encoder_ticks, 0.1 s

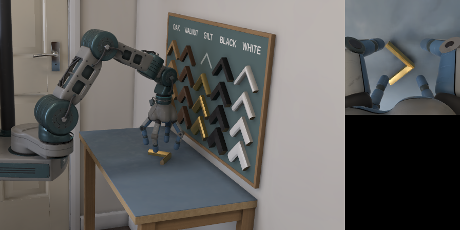R joints 50 -80 27 95 -1 58 54, 523 86 50, 0 1 -100, 92 -39 -1, 98, tips 0 -59 157, 59 0 157, 0 59 157, -59 0 157. Torso joints 462. Base. Camera 406 -1628 641, 9 96 -27, 100 -7 5
2617,1135,2353,3127,2034,2709,2662,98,0,-59,157,59,0,157,0,59,157,-59,0,157,462,0,0,2048

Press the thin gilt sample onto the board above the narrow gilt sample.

2610,1140,2359,3123,2037,2720,2660,99,0,-59,157,59,0,157,0,60,157,-59,0,157,462,0,0,2048
